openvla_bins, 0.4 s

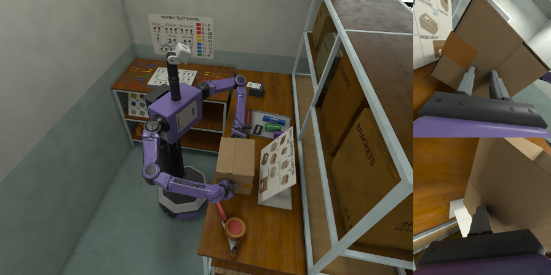R 160 273 1313, 59 1 81, -38 -88 29, 0. L 203 63 1513, -10 72 -69, -89 -37 -25, 35. Base. Camera 1276, -1 -69 -72

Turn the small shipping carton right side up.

128 133 132 128 128 128 0 126 133 132 133 85 166 95 128 128 128
